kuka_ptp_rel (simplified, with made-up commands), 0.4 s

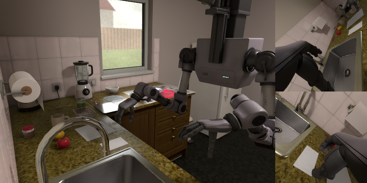R joints 3 4 123 2 -76 2, 500 -284 121, 21 0 -98, 98 0 21, 57, tips 15 11 124, 24 83 125, 5 83 125, -11 40 66, -27 38 60. L joints 4 11 133 40 -75 -38, 499 195 201, 51 -12 -85, -53 74 -42, 96, tips 15 12 123, 26 -105 124, 5 -106 125, -16 -106 122, -40 -102 103. Torso joints 564. Base. Camera 1010 537 570, -57 -78 -27, -81 59 0

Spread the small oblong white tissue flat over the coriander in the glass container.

R: PTP_REL {A1 0.19, A2 0.05, A3 0.34, A4 0.04, A5 -0.53, A6 0.04}
R: GRIP(57.0)
L: PTP_REL {A1 0.21, A2 0.06, A3 0.26, A4 0.00, A5 -0.36, A6 0.32}
SET_torso({t1 -16.8})
